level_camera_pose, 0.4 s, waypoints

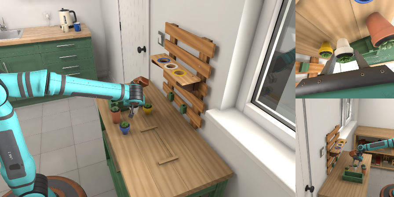R -81 668 973, -7 74 67, -100 0 -10, 56. Base. Camera 767, 0 54 84, 100 0 0
R480667493493574567400500490056 B500500500

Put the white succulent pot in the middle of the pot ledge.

R490625494512573567401501517051
